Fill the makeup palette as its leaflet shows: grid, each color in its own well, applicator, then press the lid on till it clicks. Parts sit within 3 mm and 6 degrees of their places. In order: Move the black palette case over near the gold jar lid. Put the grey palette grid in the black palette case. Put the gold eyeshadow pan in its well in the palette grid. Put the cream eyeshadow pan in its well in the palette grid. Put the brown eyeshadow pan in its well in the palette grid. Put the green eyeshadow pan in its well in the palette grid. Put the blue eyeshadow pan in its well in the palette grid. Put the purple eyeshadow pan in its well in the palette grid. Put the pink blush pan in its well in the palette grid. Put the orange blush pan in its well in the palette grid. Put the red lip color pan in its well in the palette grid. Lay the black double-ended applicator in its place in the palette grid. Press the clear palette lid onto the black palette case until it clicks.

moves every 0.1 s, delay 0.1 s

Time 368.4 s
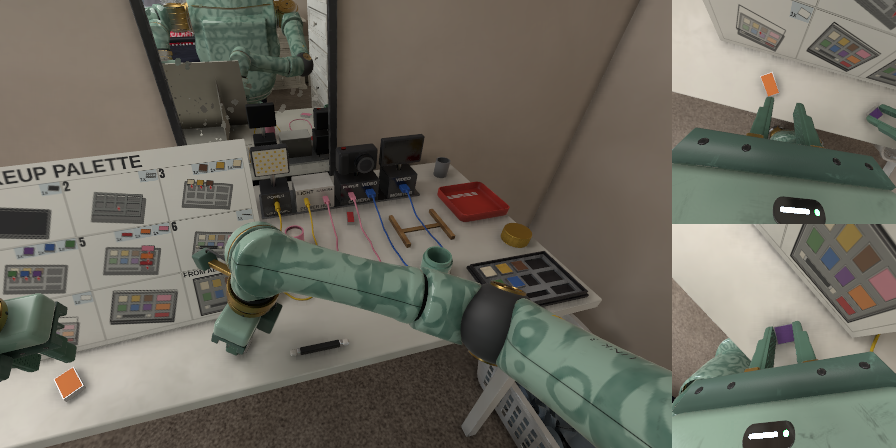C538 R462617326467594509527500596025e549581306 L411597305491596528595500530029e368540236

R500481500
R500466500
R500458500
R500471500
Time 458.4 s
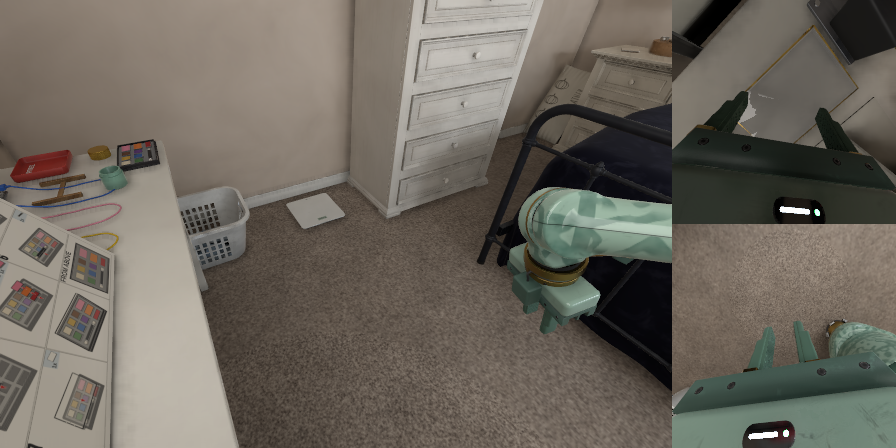C538 R584609328527596506522500402028e626541282 L332611316470594516547500588095e370548239

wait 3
Le501509499
Le502516497
Le502517499
L501500500e503517500
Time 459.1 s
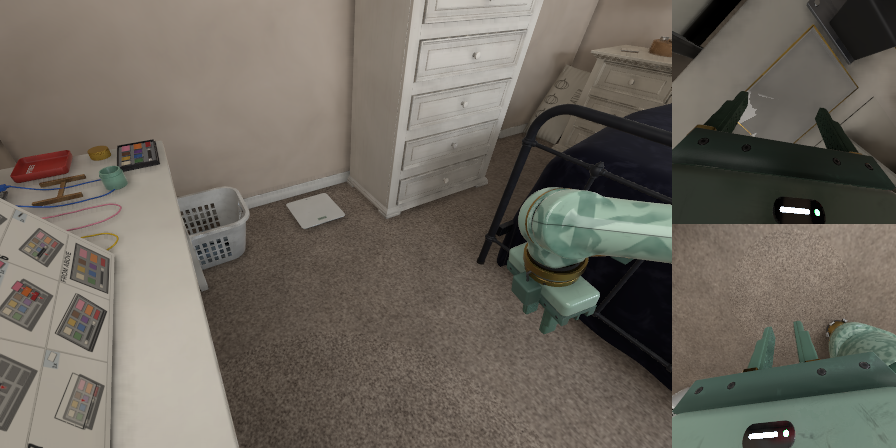C538 R584609328527596506522500402028e626541282 L332611316470594516547500588095e370552239

Le504517501
Le504517501
Le505517502
Le506518503
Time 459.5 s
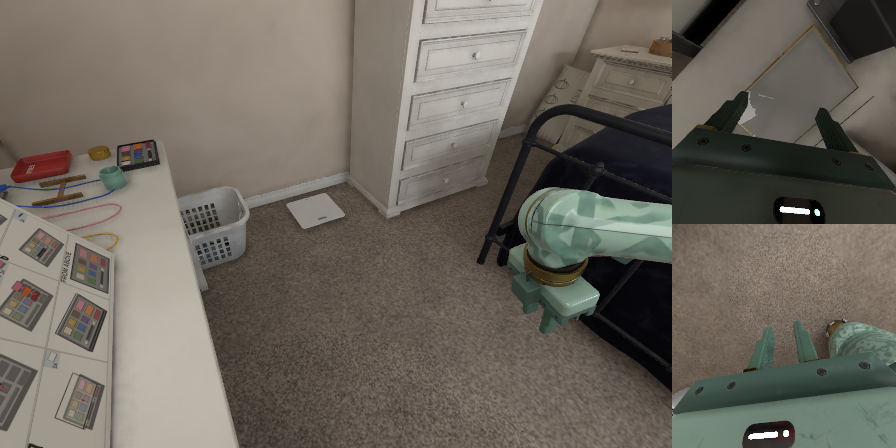C538 R584609328527596506522500402028e626541282 L332611316470594516547500588095e372559239

L500499500e507518504
Le509519506
Le510519507
Le511518508
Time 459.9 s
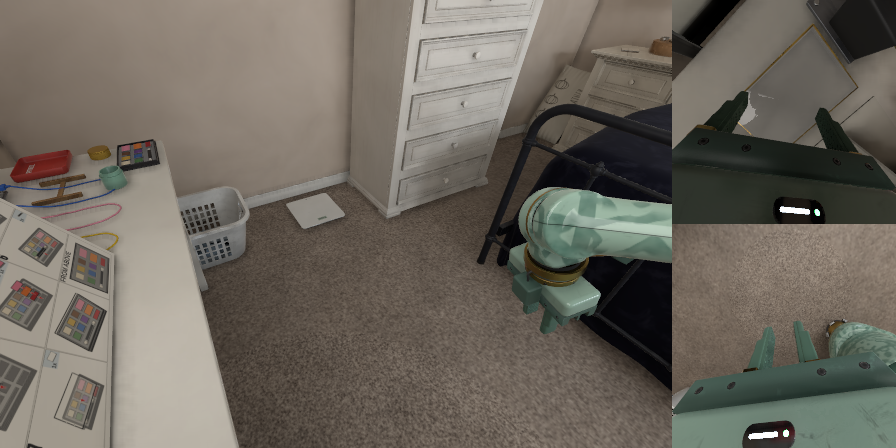C538 R584609328527596506522500402028e626541282 L332611316470594516547500588095e375566240

Le513518509
Le514517511
hold
Le504505504
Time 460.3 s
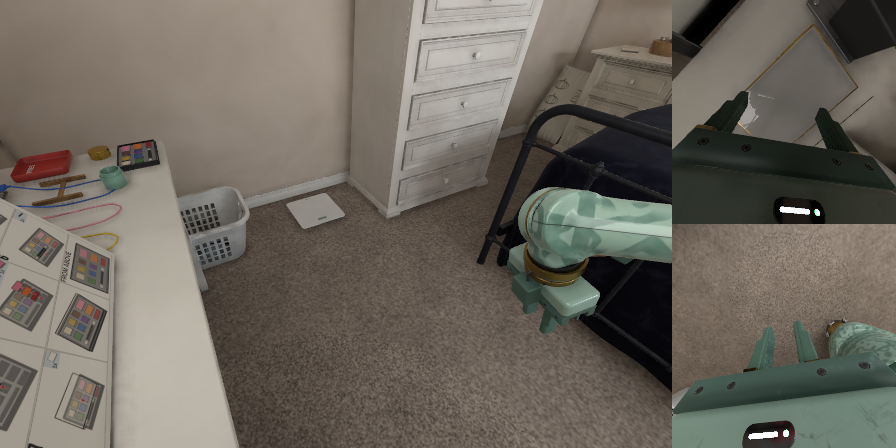C538 R584609328527596506522500402028e626541282 L332611316470594516547500588095e380574244

hold
hold
hold
L500500500
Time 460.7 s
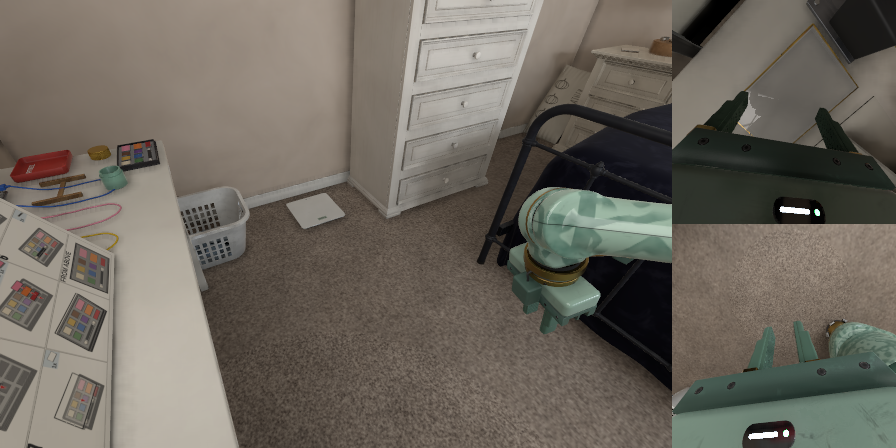C538 R584609328527596506522500402028e626541282 L332611316470594516547500588095e381575245

L501502499
L501504499500501500500
L501505500
L501505500
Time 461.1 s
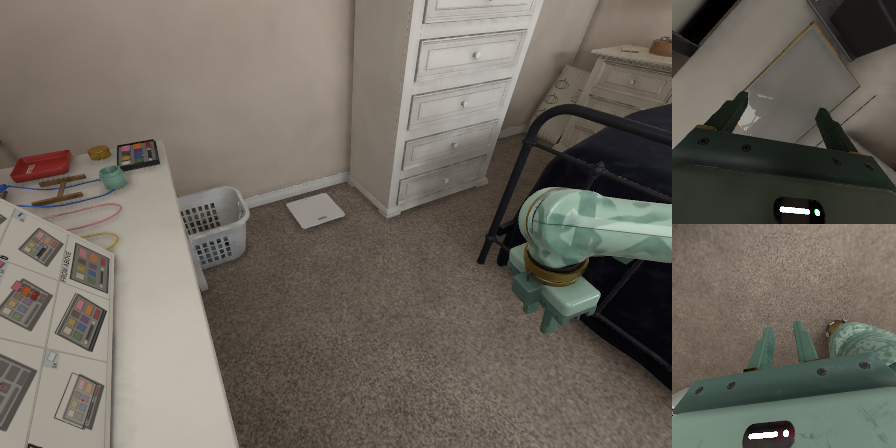C538 R584609328527596506522500402028e626541282 L332612316470594516548500588095e381576245

L501505500
L501505500
L501505499
L500505499
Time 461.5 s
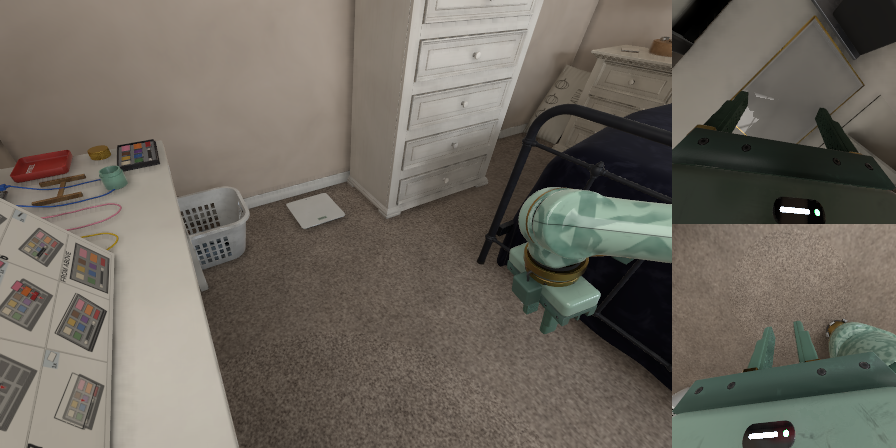C538 R584609328527596506522500402028e626541282 L332615316470594516548500588095e382577244

L500505499
L500505500
L500505500
L500499500
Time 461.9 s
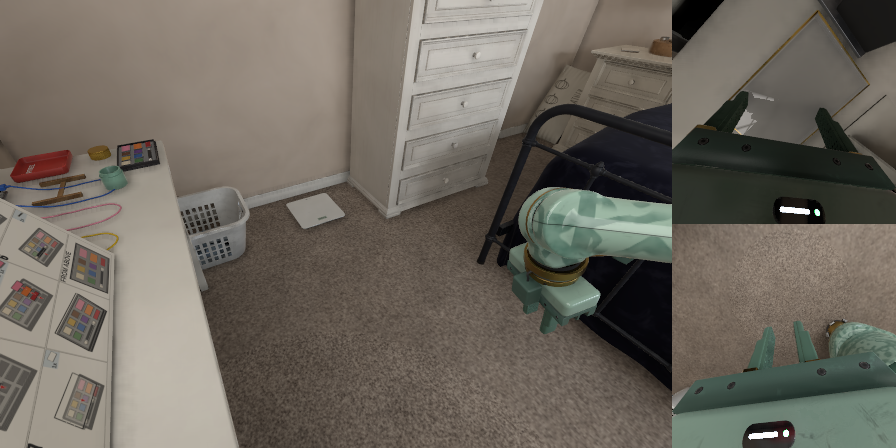C538 R584609328527596506522500402028e626541282 L332617316470594516548500588095e382577244

L500499499
hold
hold
hold
hold
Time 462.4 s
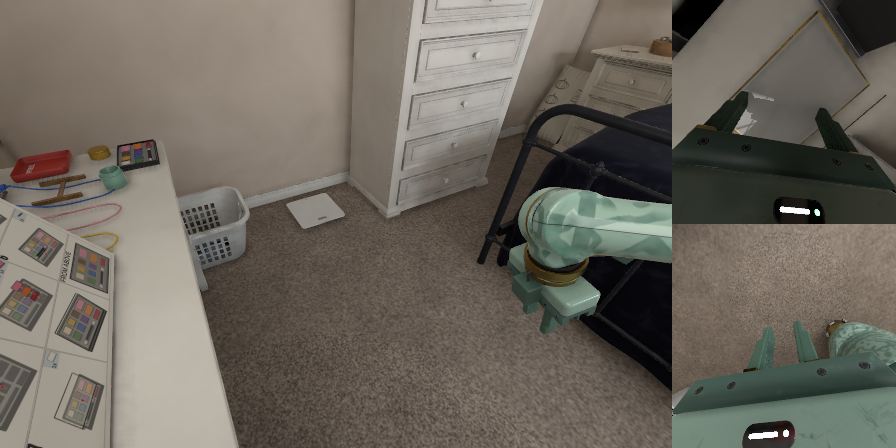C538 R584609328527596506522500402028e626541282 L332617316470594516548500588095e382577244

hold
L501501495500501500500
L502503488500502500500
L502505483500503500500
L502506481500503500500
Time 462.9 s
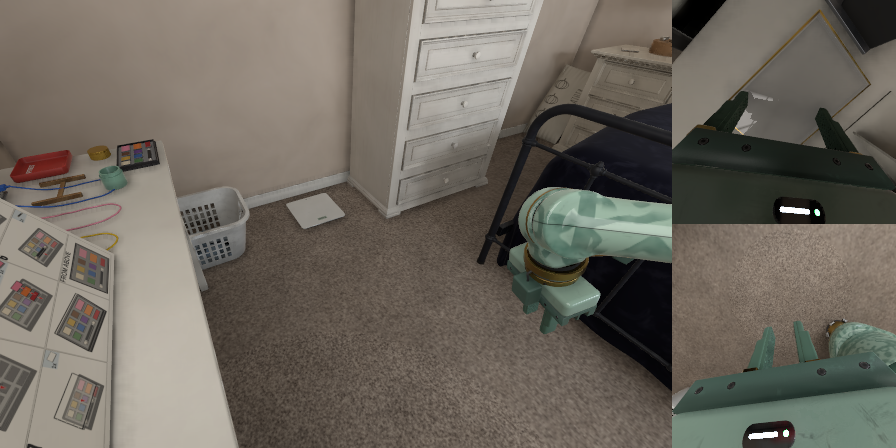C538 R584609328527596506522500402028e626541282 L333617313470594518549499587095e381578241

L503505480499503500500
L503505479498503500500
L503505479498503499500
L503505480498503499500
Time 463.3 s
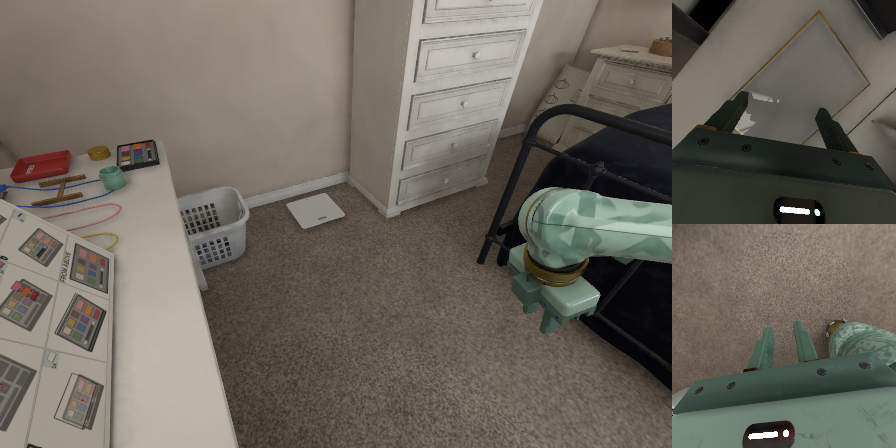C538 R584609328526596506522500402028e626541282 L334617306470593519553499585095e379581231

L502505483499503500500
L502505486499502500500
L501505491
hold
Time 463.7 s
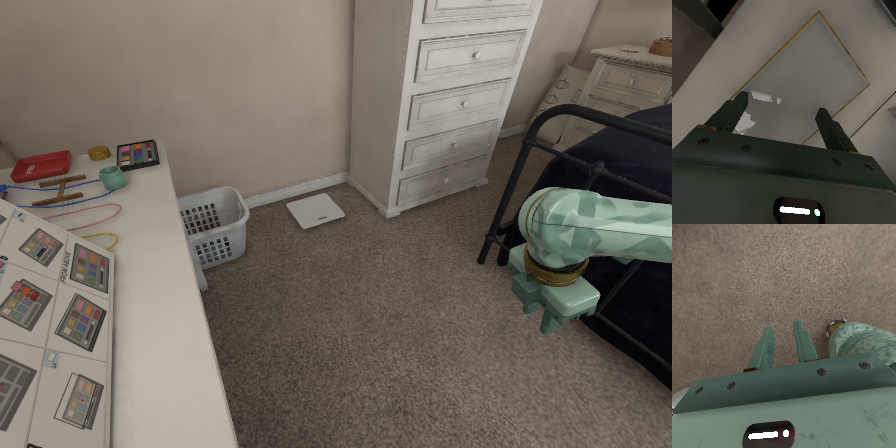C538 R584609328526596506522500402028e626541282 L335617300471593521556499583095e377581223

hold
L501505497498501499500
L502505494498502499500
L503505490499504500500
L503505486499506500500
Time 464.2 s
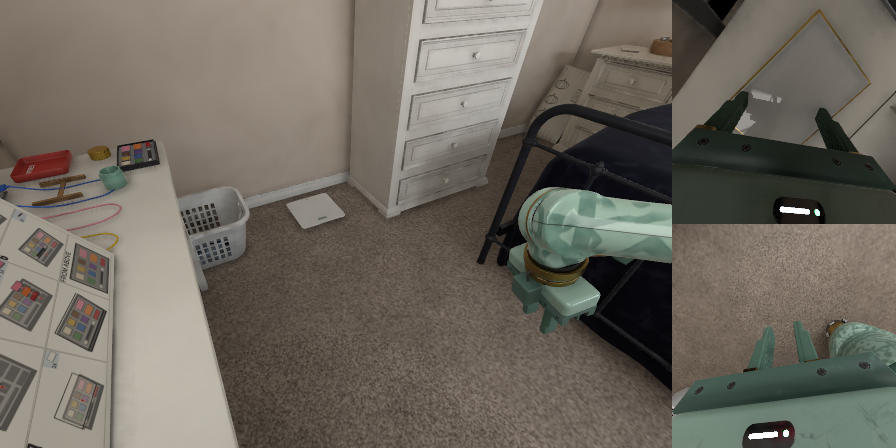C538 R584609328527596506522500402028e626541282 L335617299472594520557499582095e376581222

L504505483499507499500
L506505481498508499500
L507505479498510499500
L507505477499511500500
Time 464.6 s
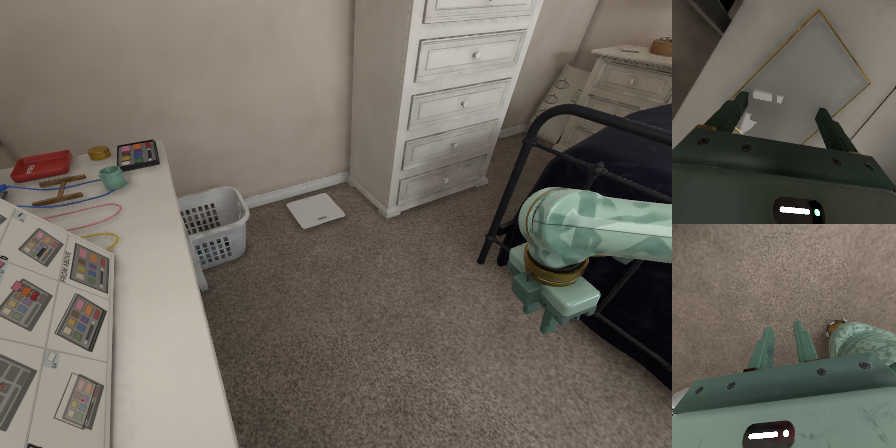C538 R584609328526596506522500402028e626541282 L337617292474594523564499577095e375580213

L508504476499511500500
L508505475498511499500
L508505476498511499500
L509505477498511499500
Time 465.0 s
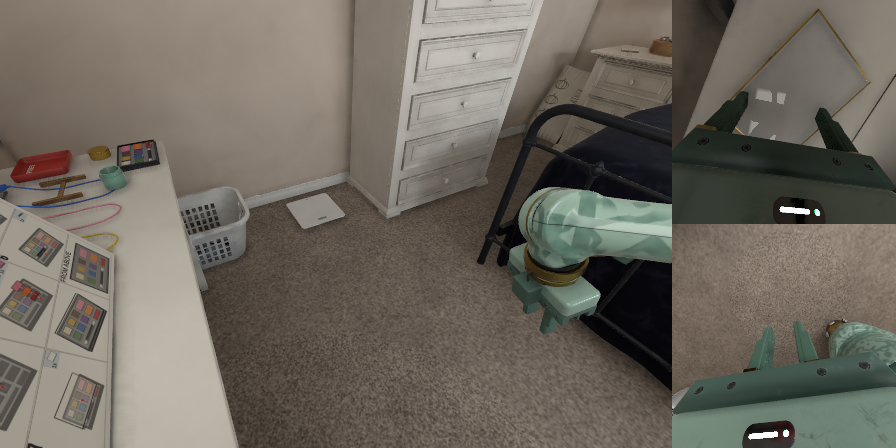C538 R584609328526596506522500402028e626541282 L340617283477594527575499566095e374577200

L509505477499511499500
L509504477499512499500
L509505477499512499500
L509504478499511499500
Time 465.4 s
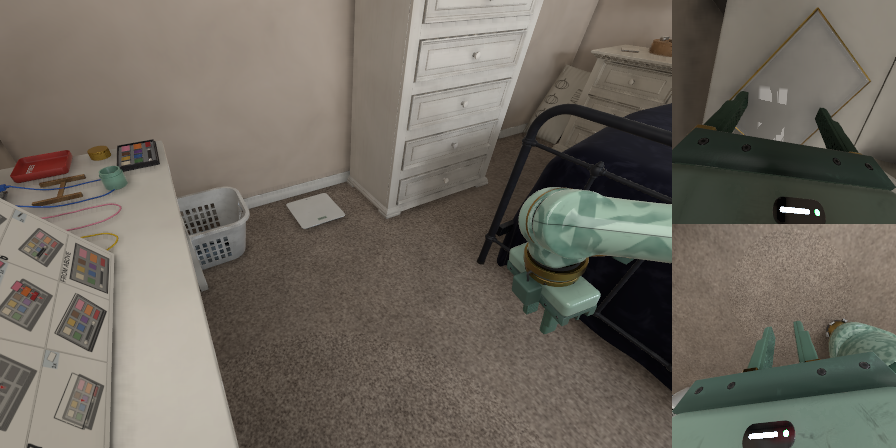C538 R584609328526596506522500402028e626541282 L343617274482594531585499552095e378579190

L509504479499510499500
L508504482499509499500
L507504484498508499500
L506504487499507499500
